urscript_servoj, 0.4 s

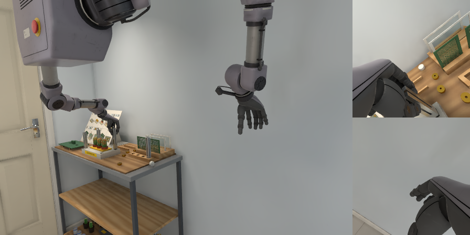R joints -65 130 103 -25 -22 153, 487 -386 280, 0 0 -100, 100 0 0, 96, tips 15 -12 123, 26 105 124, 5 106 125, -16 106 122, -40 102 103. L joints 8 36 73 46 -47 -15, 505 540 156, 2 -1 -100, -100 2 -2, 14, tips 15 -32 124, 22 -62 125, 5 -61 125, -12 -43 56, -28 -41 51. Torso joints 699. Base. Camera -321 -731 453, 75 65 -14, 65 -76 -4
servoj([-1.1330, 2.2656, 1.7961, -0.4280, -0.3919, 2.6753]) # right
rq_move(0) # right
set_thumb([0.015, -0.012, 0.123]) # right
set_index([0.026, 0.105, 0.124]) # right
set_middle([0.005, 0.106, 0.125]) # right
set_ring([-0.016, 0.106, 0.122]) # right
set_little([-0.040, 0.102, 0.103]) # right
servoj([0.1469, 0.6360, 1.2733, 0.8045, -0.8243, -0.2672]) # left
rq_move(217) # left
set_thumb([0.015, -0.032, 0.124]) # left
set_index([0.022, -0.062, 0.125]) # left
set_middle([0.005, -0.061, 0.125]) # left
set_ring([-0.012, -0.043, 0.056]) # left
set_little([-0.028, -0.041, 0.051]) # left
set_torso([0.699])
set_base([0.000, 0.000, 0.0000])

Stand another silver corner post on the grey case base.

servoj([0.1514, 0.6269, 1.2558, 0.8034, -0.8140, -0.2804]) # left
rq_move(255) # left
set_thumb([0.017, -0.051, 0.118]) # left
set_index([0.021, -0.051, 0.122]) # left
set_middle([0.005, -0.053, 0.121]) # left
set_ring([-0.012, -0.042, 0.056]) # left
